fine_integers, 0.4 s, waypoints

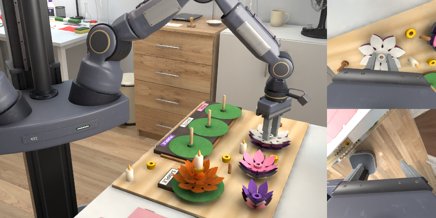R 395 -392 283, 0 0 -100, 0 -100 0, 110. L 405 581 44, -1 0 -100, 17 -99 0, 31. Base. Camera 1106 -193 585, -79 44 -42, 49 87 0
39481,-39192,28329,31414,-3,-32,11000,40463,58086,4394,31280,2635,-100,3100,0,0,0

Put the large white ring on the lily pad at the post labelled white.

39470,-39185,28336,31418,-2,-17,11000,40372,58067,4403,31317,2631,-76,1700,-1,1,1
